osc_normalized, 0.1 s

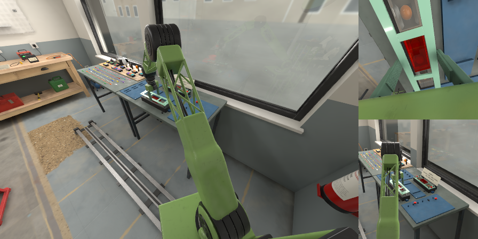R 982 125 901, 5 -7 -100, 58 -81 9, 83. Base. Head -16 42. Camera 20 172 1474, 71 -20 -67, -28 -96 0

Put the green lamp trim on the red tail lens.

[0.004, 0.004, -0.005, 0.000, 0.000, 0.000, -0.44, 0.000, 0.000, 0.000, 0.000, 0.000]
